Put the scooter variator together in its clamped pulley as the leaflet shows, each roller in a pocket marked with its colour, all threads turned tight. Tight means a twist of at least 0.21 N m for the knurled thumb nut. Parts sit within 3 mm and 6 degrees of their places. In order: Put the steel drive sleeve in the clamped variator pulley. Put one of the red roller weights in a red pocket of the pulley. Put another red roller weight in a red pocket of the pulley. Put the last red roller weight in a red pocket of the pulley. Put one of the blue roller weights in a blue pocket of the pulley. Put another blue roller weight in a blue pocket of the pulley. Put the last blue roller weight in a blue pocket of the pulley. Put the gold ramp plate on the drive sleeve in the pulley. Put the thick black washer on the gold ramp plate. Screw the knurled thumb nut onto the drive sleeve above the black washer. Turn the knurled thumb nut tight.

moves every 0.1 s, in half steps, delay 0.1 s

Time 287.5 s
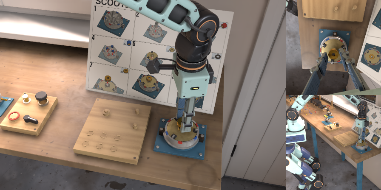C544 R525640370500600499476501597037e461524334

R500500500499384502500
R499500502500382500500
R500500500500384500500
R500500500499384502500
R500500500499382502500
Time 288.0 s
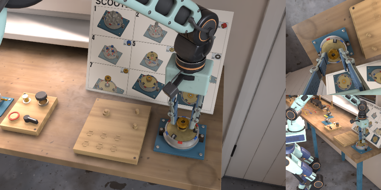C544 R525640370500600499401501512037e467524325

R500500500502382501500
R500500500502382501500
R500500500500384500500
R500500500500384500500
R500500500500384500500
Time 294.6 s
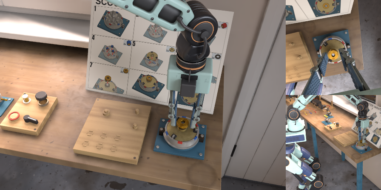C544 R525640371500600499600500495037e452529348

R500498500502382501500
R500500500501384503500
R500500500499382502500
R500500500499384502500
R500500500500384500500
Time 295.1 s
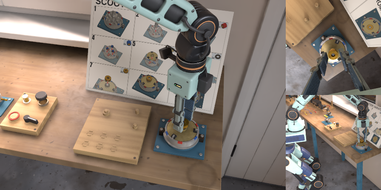C544 R525641371500600499550501587037e457526340

R500500500502384501500
R500500500499384502500
R501500498499382502500
R500500500499382502500
R500500500502382501500
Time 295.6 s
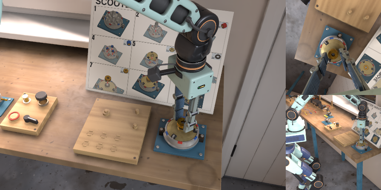C544 R525641370500600499446501584037e463524332

R500500500502384501500
R500500500500384500500
R500500500500382500500
R500500500500382500500
R498500499500384500500
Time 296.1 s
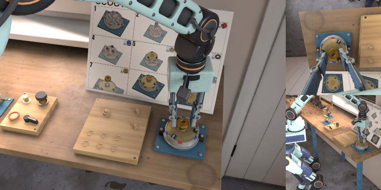C544 R526641370500600499401500489037e468524324

R498500499500384500500
R500500500500384500500
R500500500500384500500
R500500500500384500500
R500500500500384500500
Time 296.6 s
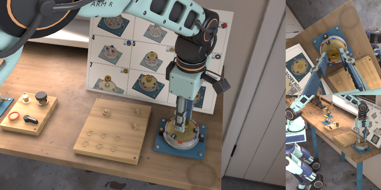C544 R525641370500600499464499407037e473526316

R500500500500384500500
R500500500500382500500
R501500498500408500500
R501500498500456500500
hold
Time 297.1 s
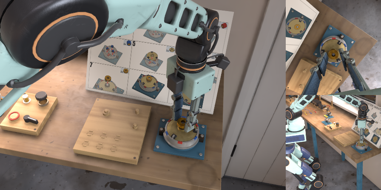C544 R525641369500600499562499421037e479529309

R499500502500500500500
hold
R500500500500500500463
hold
hold
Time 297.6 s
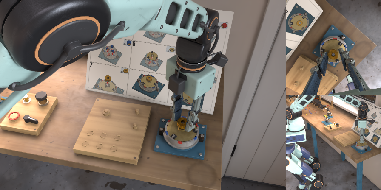C544 R525641370500600499565499424029e479529309

hold
hold
hold
R500500500500526500500
R500502500500572500500
R500502500500604500500
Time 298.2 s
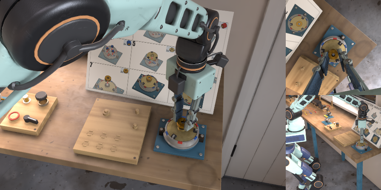C544 R525641370500600499560499420028e479529309

R500502500500612500500
R500502500500614500500
R500502500500614500500
R499502502500614500500
R501502503500614500500
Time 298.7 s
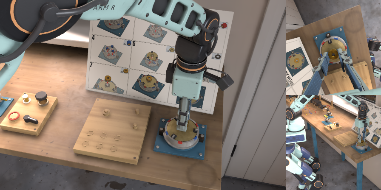C544 R525641370500600499462499407028e473526317

R501502503500614500500
R501502503500614500500
R501502503500614500500
R501502503500614500500
R501502503500614500500
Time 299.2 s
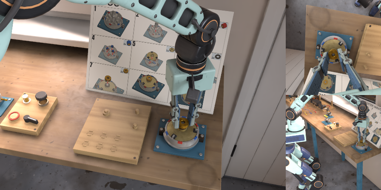C544 R525641370500600499401500490028e468524324

R501502503500614500500
R501502503498614499500
R501502503498614499500
R502502501500614500500
R502502501501616498500
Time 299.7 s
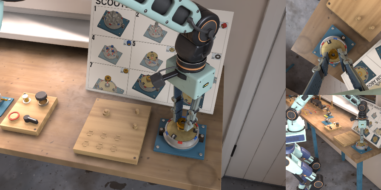C544 R525641370499600499443501582028e463524332

R502500501499614497500
R502500501499614497500
R502500501498614499500
R502500501498616499500
R502500501499616497500
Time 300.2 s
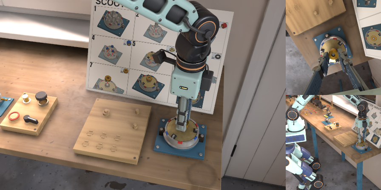C544 R525640370499600499545501589028e458526339

R502500501499614497500
R502500501499614497500
R502500501499614497500
R500500500499614497500
R500500500499616497500
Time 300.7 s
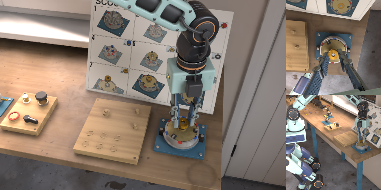C544 R525640371499600499600501503028e453529347

R500500500499614497500
R500500500498616496500
R500500500498588496500
R500500500498546499500
hold
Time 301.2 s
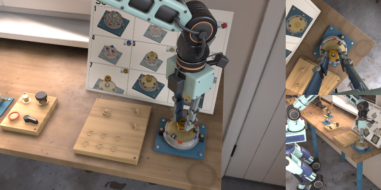C544 R525640371500600499554499416029e448534355

hold
R500500500500502500510
R500500500500500500508
hold
hold
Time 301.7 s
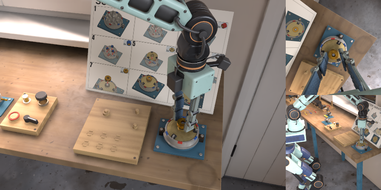C544 R525640371500600499552499415037e448534355

R500500500500494500500
R500500500500454500500
R500500500500412500500
R500500500499392502500
R499498502499388502500
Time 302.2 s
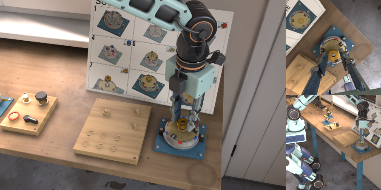C544 R526640371500600499577499436037e449532353

R501498503501390503500
R500498500501390503500
R500500500502388501500
R499500502502388501500
R500500500499390502500
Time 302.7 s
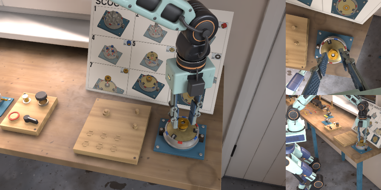C544 R525640371500600499594500535037e454528345

R502498501500396500500
R500498500500436500500
R500500500500478500500
hold
hold
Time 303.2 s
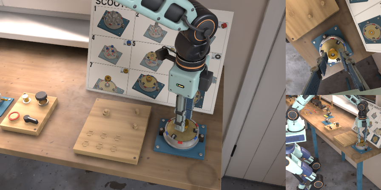C544 R525640371500600499548501588037e457526340

R500500500500500500463
hold
hold
hold
R502500504502506501500
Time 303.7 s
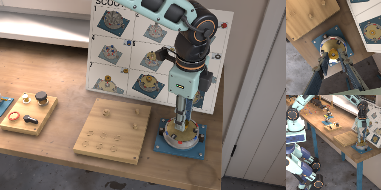C544 R525640370500600499548501588029e457526340

R502500504500532500500
R502500504501556498500
R499500504501542498500
hold
hold
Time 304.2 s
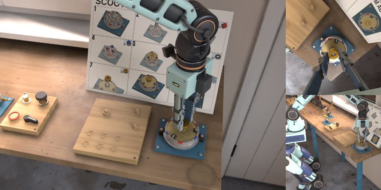C544 R525640370500600499569501572029e456526342

R502500504501530498500
R502500504501552498500
R501500503500540500500
hold
hold
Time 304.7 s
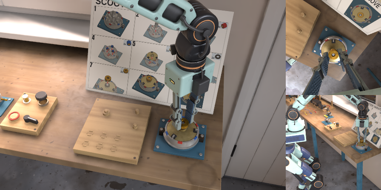C544 R525640371500600498584501554029e455527344

hold
R501500503501502498519
hold
hold
R501500498
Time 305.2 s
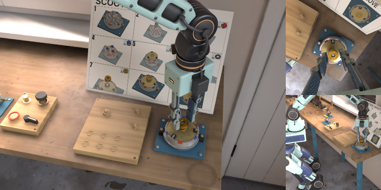C544 R525640371500600499585501553042e455527344

hold
hold
R500484500
R500456500
R495426497
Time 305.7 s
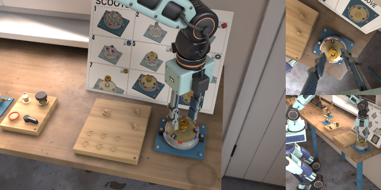C544 R525638371500600499585500552048e454527343

R485408490
R472404481
R462410475
R463426473
R469444477
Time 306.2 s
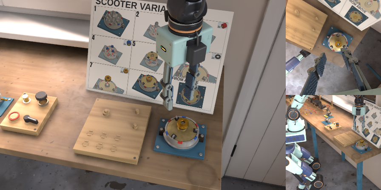C544 R519614367501600500585500552048e445515335

R478466486
R489486495
R498498499
hold
hold
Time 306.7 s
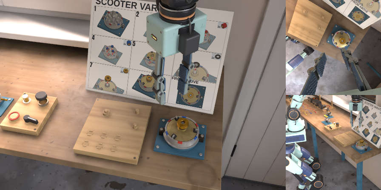C544 R515608364500600499585500552048e440510330

hold
hold
hold
hold
hold
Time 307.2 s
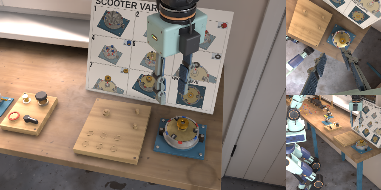C544 R515608364500600499585501552048e440511330

hold
hold
hold
hold
hold
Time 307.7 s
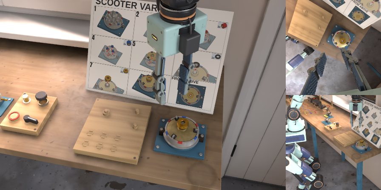C544 R515608364500600499585501552048e440511330

done
